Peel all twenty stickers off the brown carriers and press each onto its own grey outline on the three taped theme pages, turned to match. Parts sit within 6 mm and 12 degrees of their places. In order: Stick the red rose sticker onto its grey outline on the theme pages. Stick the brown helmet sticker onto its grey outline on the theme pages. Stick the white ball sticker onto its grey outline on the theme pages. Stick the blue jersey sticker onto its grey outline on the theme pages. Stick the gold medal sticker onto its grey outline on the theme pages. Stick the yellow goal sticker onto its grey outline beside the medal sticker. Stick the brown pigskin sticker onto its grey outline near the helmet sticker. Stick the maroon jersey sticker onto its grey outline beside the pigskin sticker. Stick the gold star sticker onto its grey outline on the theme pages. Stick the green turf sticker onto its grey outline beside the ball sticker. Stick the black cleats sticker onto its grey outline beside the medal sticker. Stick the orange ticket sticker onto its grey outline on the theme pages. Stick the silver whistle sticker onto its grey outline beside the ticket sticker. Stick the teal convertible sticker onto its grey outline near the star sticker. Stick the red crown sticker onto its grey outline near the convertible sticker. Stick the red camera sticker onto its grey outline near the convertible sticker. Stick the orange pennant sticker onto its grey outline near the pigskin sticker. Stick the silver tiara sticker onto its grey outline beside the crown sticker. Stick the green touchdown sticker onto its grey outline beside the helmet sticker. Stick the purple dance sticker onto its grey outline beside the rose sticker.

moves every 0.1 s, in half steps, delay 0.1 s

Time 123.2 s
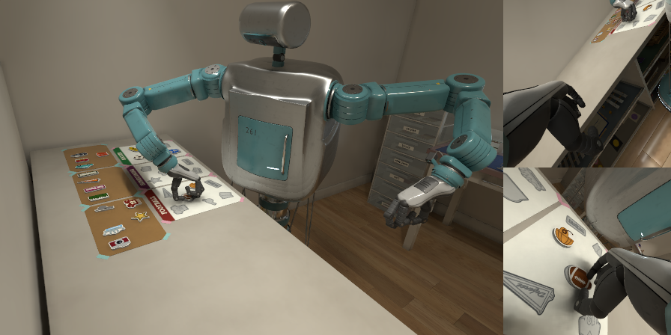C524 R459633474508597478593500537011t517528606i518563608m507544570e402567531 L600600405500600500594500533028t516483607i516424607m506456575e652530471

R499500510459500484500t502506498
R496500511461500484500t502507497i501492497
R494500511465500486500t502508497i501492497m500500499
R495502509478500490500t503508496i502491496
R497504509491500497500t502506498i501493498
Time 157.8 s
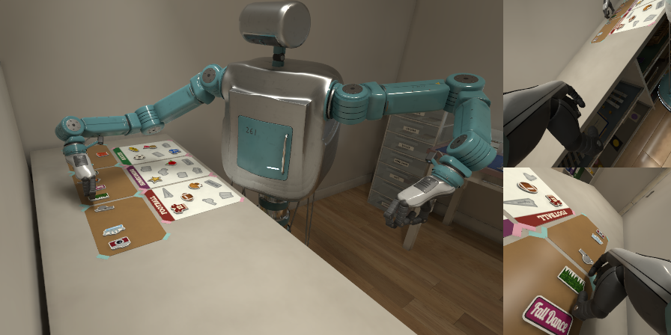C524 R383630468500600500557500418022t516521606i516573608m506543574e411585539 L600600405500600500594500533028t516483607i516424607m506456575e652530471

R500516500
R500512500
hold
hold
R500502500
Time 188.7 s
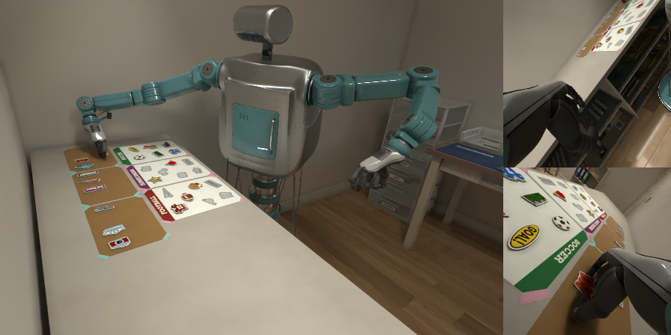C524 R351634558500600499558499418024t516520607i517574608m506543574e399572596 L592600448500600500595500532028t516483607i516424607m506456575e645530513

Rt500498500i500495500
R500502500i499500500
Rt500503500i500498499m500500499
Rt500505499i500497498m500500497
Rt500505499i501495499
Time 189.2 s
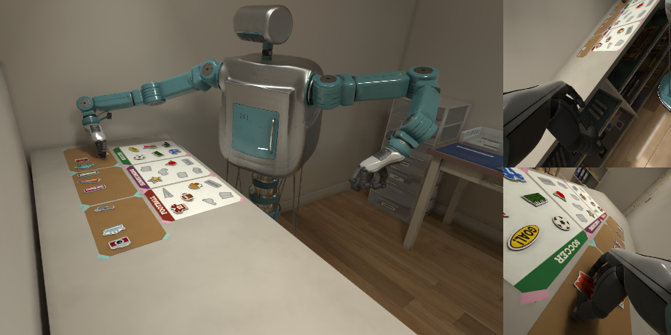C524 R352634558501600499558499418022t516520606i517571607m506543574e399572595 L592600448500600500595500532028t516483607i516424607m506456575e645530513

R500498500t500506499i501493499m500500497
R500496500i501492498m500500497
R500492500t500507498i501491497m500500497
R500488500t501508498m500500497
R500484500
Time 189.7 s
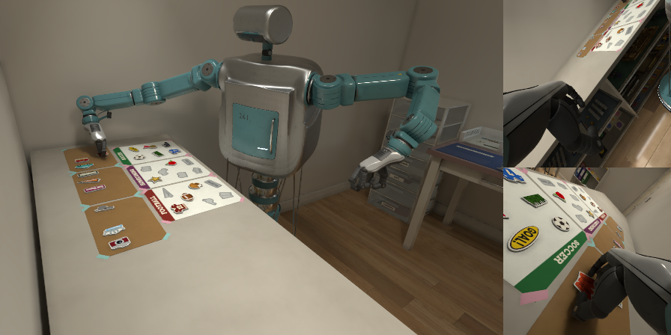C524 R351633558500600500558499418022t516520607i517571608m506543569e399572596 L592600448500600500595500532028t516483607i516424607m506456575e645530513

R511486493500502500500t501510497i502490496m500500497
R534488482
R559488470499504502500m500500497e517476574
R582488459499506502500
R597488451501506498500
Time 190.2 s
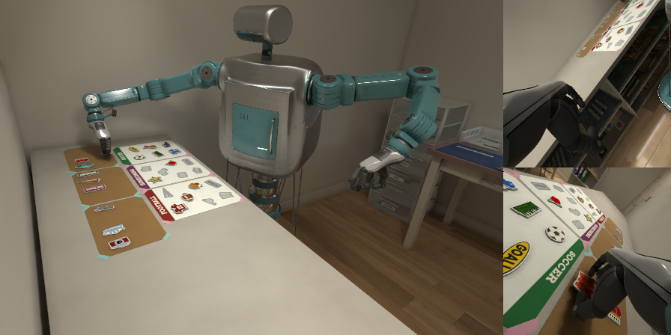C524 R363629552499600500555501416022t517520607i517571608m506544564e402566610 L592600448500600500595500532028t516483607i516424607m506456575e645530513

R605488448499506497500m500501499
R606490446498508499500
R605492448498508499500
R601492446498506499500
R601494446498506499500e499492502
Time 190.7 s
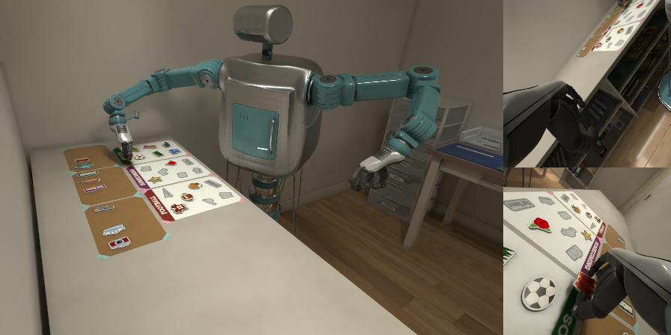C524 R388627539499600501550501414022t517520607i517571608m506544563e405560618 L592600448500600500595500532028t516483607i516424607m506456575e645530513

R601496446498508499500e488476487
R603496449498508499500e486486480
R603496449499506497500e494526481
R601498448499506497500e507574475
R601498446498506499500t500508497i501491496m500501499e516600467
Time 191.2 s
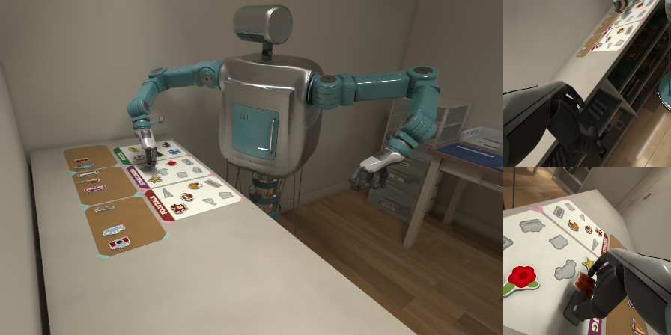C524 R416626525500600501545500411022t517520607i517571608m506544563e403559615 L592600448500600500595500532028t516483607i516424607m506456575e645530513

R602500444498508499500t500505498i501493498
R602500444498508499500t500504498i501494498
R601500446500508500500
R601502448500506500500t499504498m500500501
R601504448500506500500t499505498
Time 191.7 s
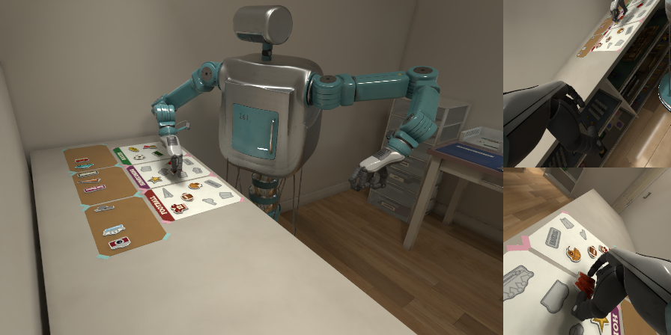C524 R444626511500600500539500408023t517520607i517571608m506545562e409587601 L592600448500600500595500532028t516483607i516424607m506456575e645530513

R603504449500508500500
R603504447498508499500
R603506447498506499500t500506498i501492497
R603508449500506500500m500500499
R595508453500506500500t500507498
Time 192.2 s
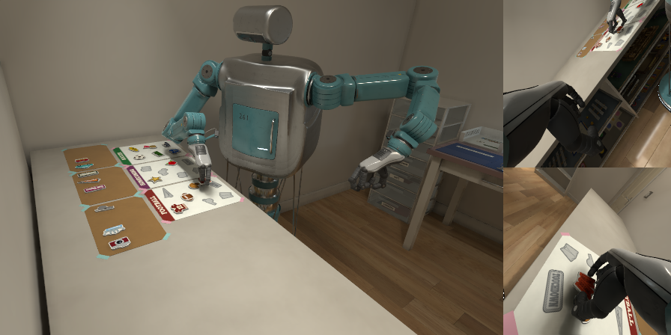C524 R472627497500600500533500406023t517520607i517571608m506545563e426607577 L592600448500600500595500532028t516483607i516424607m506456575e645530513

R580506460t500506498
R559506470498504499500t500505498i501493497
R539506480t500504498i500494498
R521506488m500500501
R508502496500500500500
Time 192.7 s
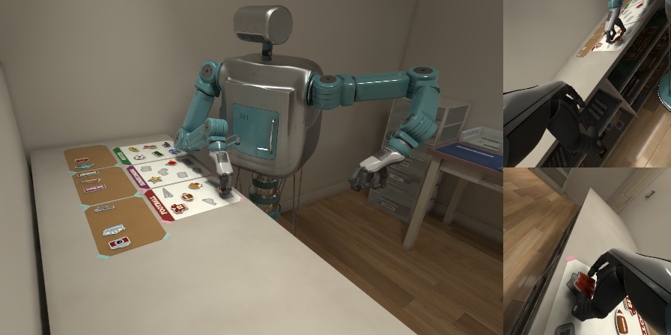C524 R489629488500600500529500404023t517520607i517571608m506545562e441613563 L592600448500600500595500532028t516483607i516424607m506456575e645530513

Ri501494498
R500500500
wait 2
R500508500
R501516498500498500500
R501520498
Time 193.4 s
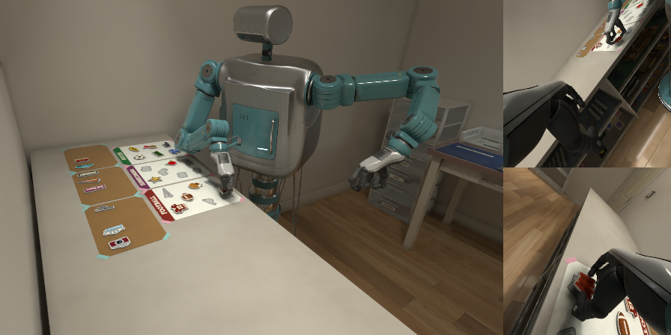C524 R489630488500600500529500404023t517520607i517571608m506545563e442613563 L592600448500600500595500532028t516483607i516424607m506456575e645530513

R500520500500498500500
R500516500
R500512500
hold
hold
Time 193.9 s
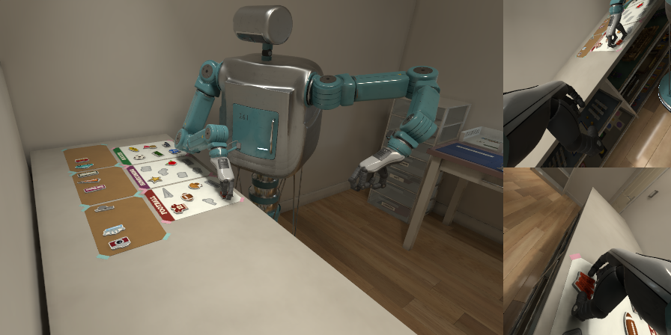C524 R489634487500600499531500405023t517520607i517571608m506545563e442613564 L592600448500600500595500532028t516483607i516424607m506456575e645530513

Ri501495499
R500502500t500501500i500498500
R500500500t500499500i500501500
R500498500t500498500
R499494502t500497500i500503500
R500488500t500497500i500503500
R501484496i499504500m500499503
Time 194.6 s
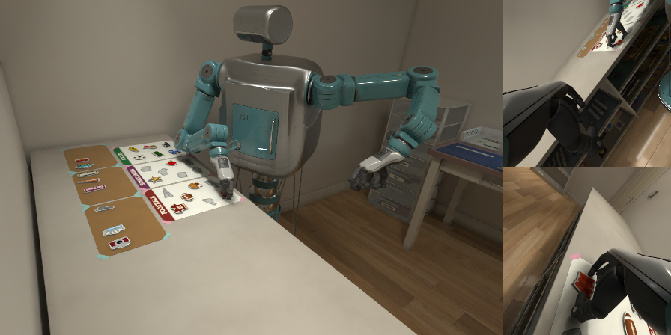C524 R489633487500600500531500405026t517518607i517573608m506545563e442613564 L592600448500600500595500532028t516483607i516424607m506456575e645530513

R504486489t499500500m500498506
R510496472m500498507
R514506458m500499507
R511512470m500500505
R504512489
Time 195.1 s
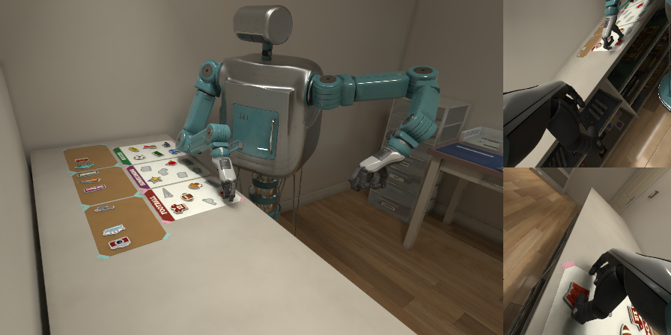C524 R491632481500600500531500405027t516517607i516576608m506543572e444613558 L592600448500600500595500532028t516483607i516424607m506456575e645530513

R500508500
hold
hold
R500492500t501503500i501497500m500500501
R494480498t500501500i500498500
R473476493500498500500t501504499i501496499m500500499
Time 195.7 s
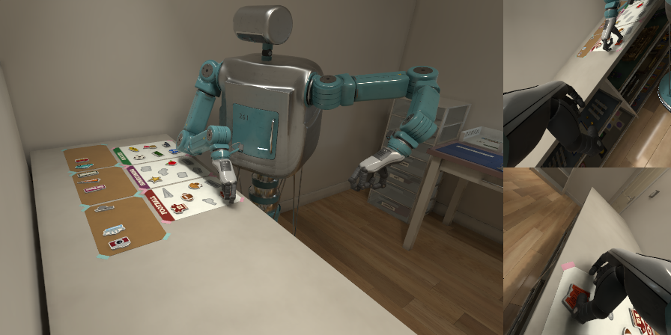C524 R491632481500600500531500405026t516518607i516576608m506543574e445613557 L592600448500600500595500532028t516483607i516424607m506456575e645530513

R445480487500496500500t501507498i501493497m500500497
R412484478500494500500t500503500i500497500m500501500
R390484470500494500500i500498500m500500501
R382484467500492500500t500497501i500501502m500500502
R382488467500492500500t500499500
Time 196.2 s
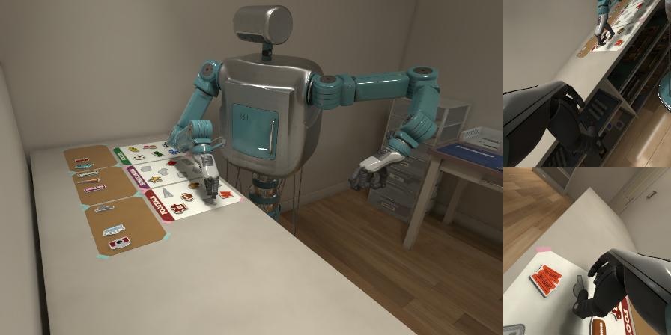C524 R474627476500600500534500406018t516523606i517570607m506544573e434608556 L592600448500600500595500532028t516483607i516424607m506456575e645530513

R382492469500492500500
R382494469500492500500
R382496467500492500500
R382498467500492500500
R382500469500492500500
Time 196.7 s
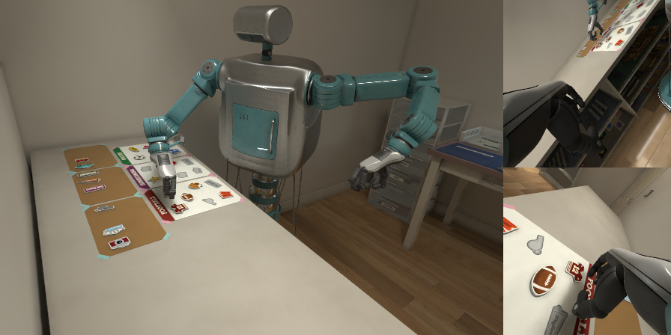C524 R442625467500600500542500409019t516523606i517571608m506544574e420598555 L592600448500600500595500532028t516483607i516424607m506456575e645530514

R382504469500492500500
R382506469499494502500
R386510469499494502500
R399510473499494502500
R421512479499494502500
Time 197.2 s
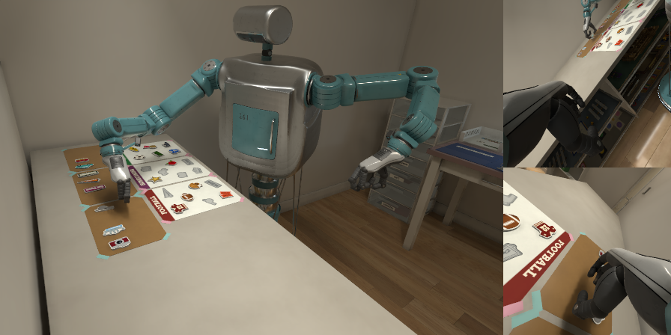C524 R410626459501600500548500412019t516523606i517571608m506544574e414586546 L592600448500600500595500532028t516483607i516424607m506456575e645530514

R446512485
R467508491499498502500
R484504497
R494502500
hold
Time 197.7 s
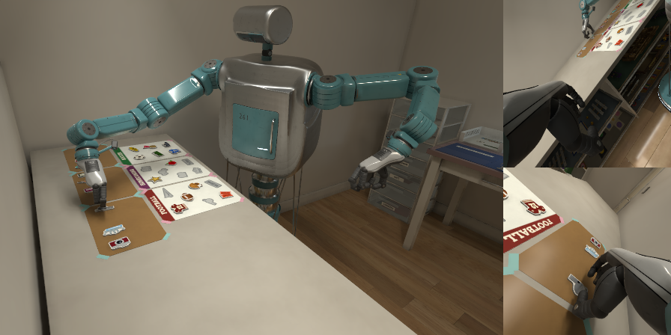C524 R397628455500600499551499414019t516523606i517571608m506544574e415577537 L592600448500600500595500532028t516483607i516424607m506456575e645530513

hold
hold
R502512501
R501522503503502499500
R501526503
R500522500
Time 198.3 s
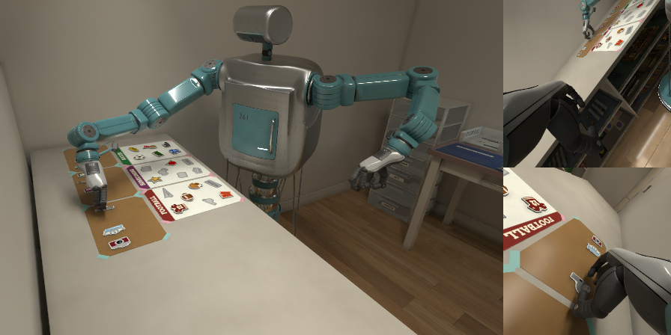C524 R397630455500600500551500414019t516523606i517571608m506544574e415578536 L592600448500600500595500532028t516483607i516424607m506456575e645530513

R500516500
R500512500
hold
hold
Rt501502500i500497500
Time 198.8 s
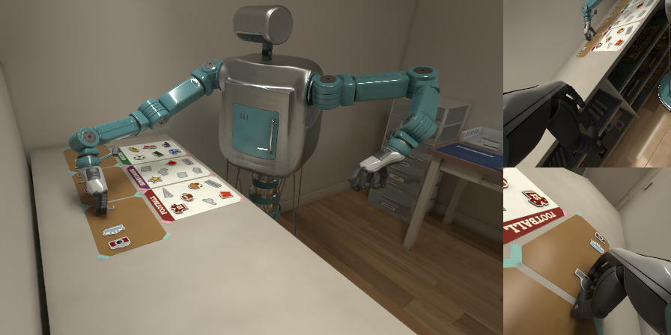C524 R397634455500600500550500414019t516523606i517570608m506544574e416578535 L592600448500600500595500532028t516483607i516424607m506456575e645530513

Rt501505500i500495500
hold
Ri500495500
Rt500502500i500498500
Rt499499500
Rt500502499i501496499m500500498
Rt500505498i501493497m500500497
Rt500506498m500500497
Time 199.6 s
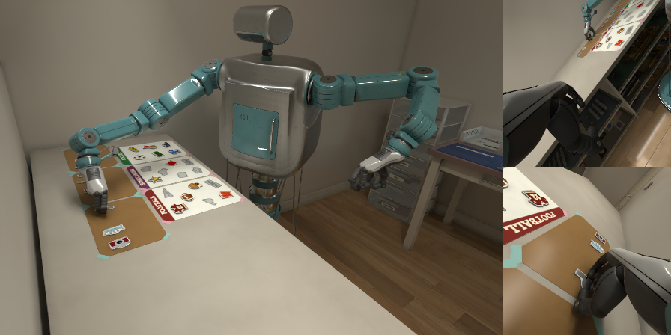C524 R397634455500600501550500414013t517527606i517565607m506543574e416578535 L592600448500600500595500532028t516483607i516424607m506456575e645530513

R499500502t501508498i502491497m500500497
R499498502m500500497
R500494500m500500497
R500492500t501508497i501491496m500500497
R501486498
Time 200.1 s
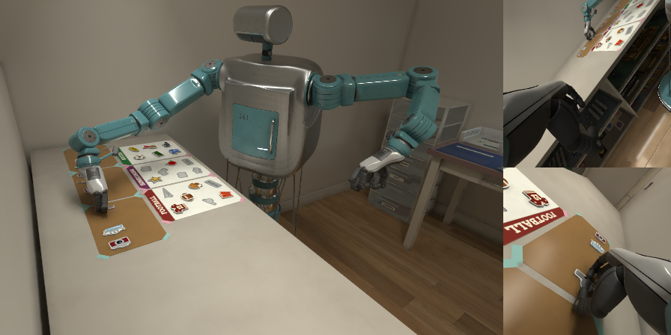C524 R397634456500600501550501413011t518527607i519565608m506544569e416578536 L592600448500600500595500532028t516483607i516424607m506456575e645530513

R504482499500502500500m500500497
R525480507500510500500
R552482514500520500500m500500497
R578484521500528500500
R595484525500534500500
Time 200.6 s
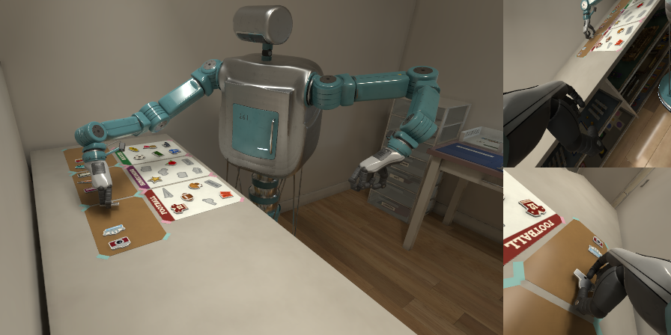C524 R402629457500600501543501410011t518527607i518564608m506544565e414584543 L592600448500600500595500532028t516483607i516424607m506456575e645530513

R607486529498538499500t500508496m500501499
R612488531498540499500
R617490530501540498500
R617492528501542498500e553548512
R615496528499544497500
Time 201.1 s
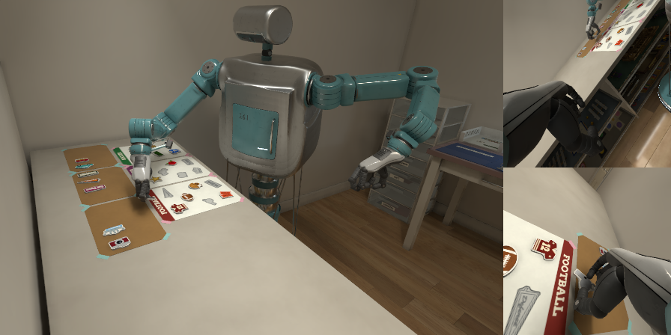C524 R430626465499600501510501401012t518527607i518564608m506545563e419597557 L592600448500600500595500532028t516483607i516424607m506456575e645530513

R615500529498542499500
R614506531500542500500
R615508529500542500500e581536481
R601510527500538500500e561520477
R581510522500532500500e552512480
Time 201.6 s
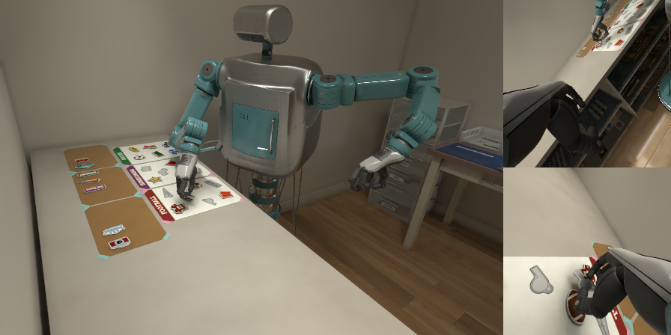C524 R465627474500600500467500405012t518527607i518564608m506545563e442610555 L592600448500600500595500532028t516483607i516424607m506456575e645530513

R558510516500522500500e544508488
R539510509503514499500
R520508505
R506504502500502500500
hold
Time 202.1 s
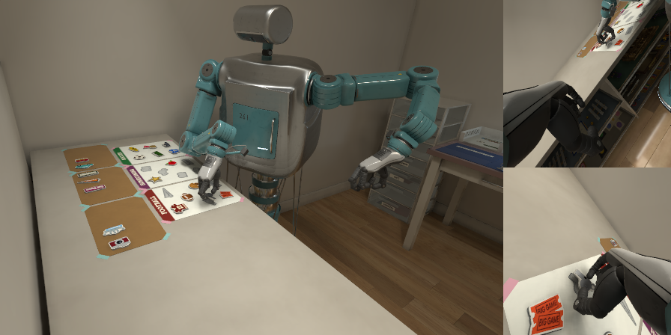C524 R476629477501600500453501412012t518527607i518564608m506545563e449612553 L592600448500600500595500532028t516483607i516424607m506456575e645530513

hold
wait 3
R499500497
hold
hold
hold
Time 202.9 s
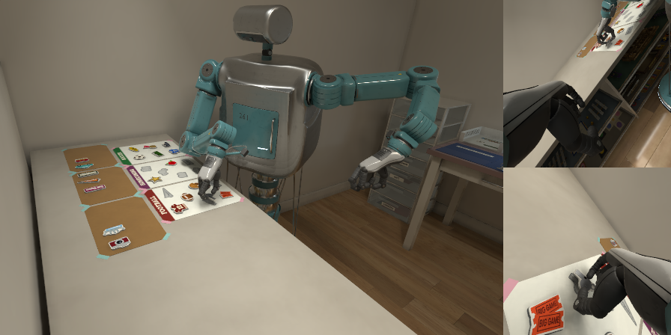C524 R476629477500600500453500412012t518527607i518564608m506545563e449612553 L592600448500600500595500532028t516483607i516424607m506456575e645530513

R500508500
R499516502
R497520501
R498520499
R500516500
R502512501
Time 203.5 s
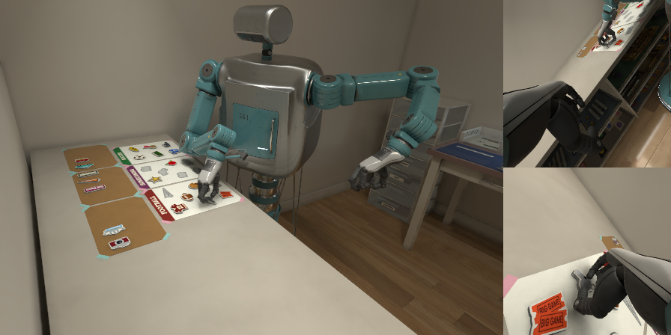C524 R476633477500600500453500412012t518527607i518564608m506545563e449613555 L592600448500600500595500532028t516483607i516424607m506456575e645530513

hold
hold
R500508500t500506498i501493498
R500506500t500502499i500497499
R500504500t500499500i500501500
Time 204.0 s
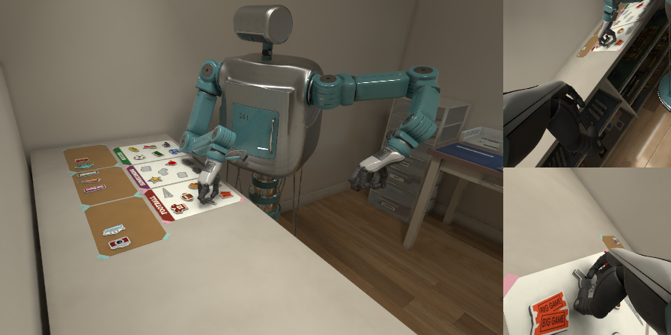C524 R476633477500600500453500412012t518528606i518565608m506545563e449613555 L592600448500600500595500532028t516483607i516424607m506456575e645530513

R500502500t500498500
R500496500t500497500i500502500
R502488501t500497500i500503500
R503484503i500503500
R504486506i499503500m500499505
R513496517t499499500m500498507
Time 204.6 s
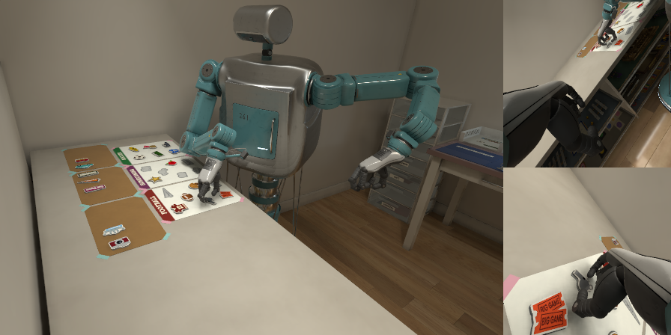C524 R476631477500600500453500412017t518524606i518569608m506545563e449613555 L592600448500600500595500532028t516483607i516424607m506456575e645530513

R520504528m500499507
R514512522m500500506
R506514508m500501504
R502510501
hold
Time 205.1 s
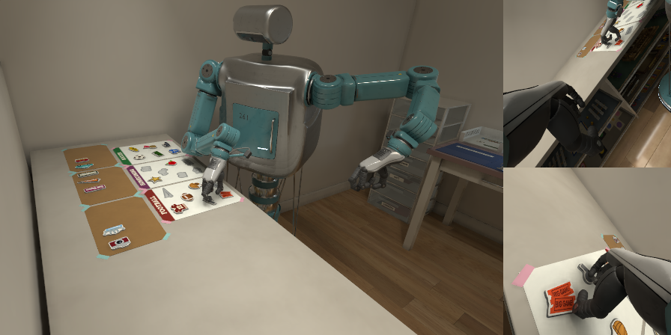C524 R479633481500600500453500412018t517523606i517570607m506543573e450614558 L592600448500600500595500532028t516483607i516424607m506456575e645530513

Rm500500501
hold
R500502500t500499500i500501501
R500492500i500502501
R497480501502502501500
R477478507500512500500e490496492
R448484516500524500500
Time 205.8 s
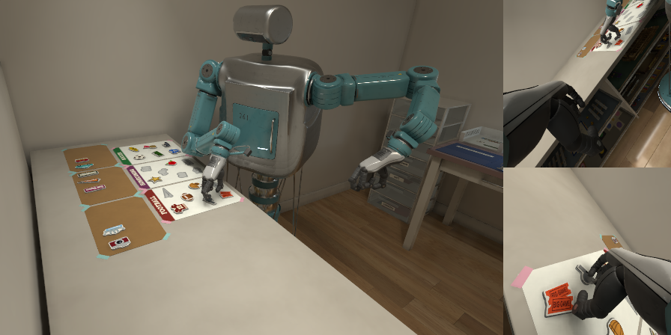C524 R478630482500600500451500413020t517522606i517572608m506544574e451614557 L592600448500600500595500532028t516483607i516424607m506456575e645530513

R419488525500536500500
R400488533502546501500i500499500
R393488535502552501500
R391490534500552500500
R391490534499552502500e514510526
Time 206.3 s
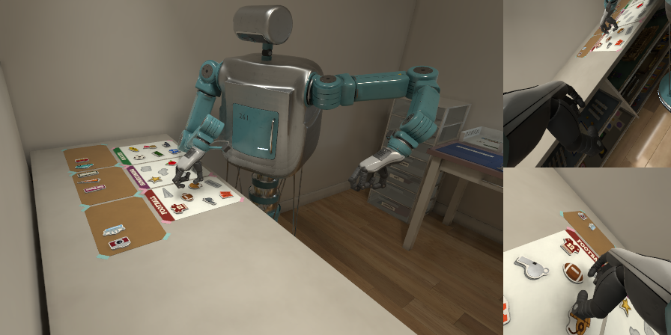C524 R454627489501600500422501438020t517522606i517571608m506544574e445614561 L592600448500600500595500532028t516483607i516424607m506456575e645530513

R391490534499552502500e544516520
R392494536502552501500e546514508
R392496536501552503500e531506496
R392498536501552503500e517500487
R390498536501552503500e505496479
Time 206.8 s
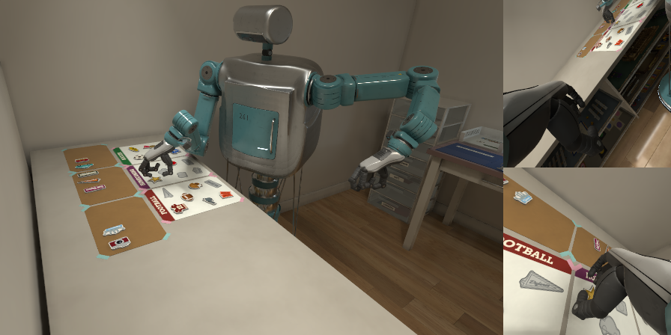C524 R424625499501600500402501482020t517522606i517571608m506544574e452616565 L592600448500600500595500532028t516483607i516424607m506456575e645530513

R391498534501552503500e490492473
R391500532501552503500e478488471
R391500534499552502500
R391500534499550502500
R389502533502550501500
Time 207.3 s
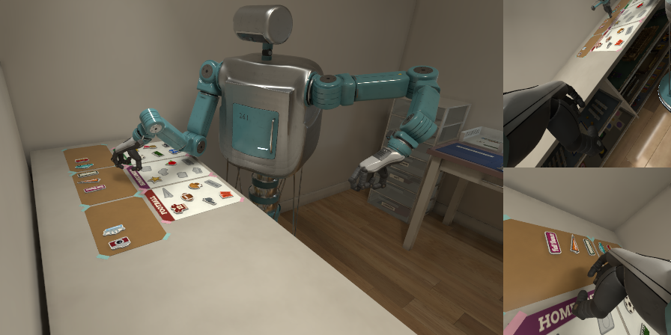C524 R395624509501600500405501530020t517522606i517571608m506544574e448614558 L592600448500600500595500532028t516483607i516424607m506456575e645530513

R389504533502552501500
R391504534499552502500
R391504534499552502500
R391506534499552502500
R393506533501550503500
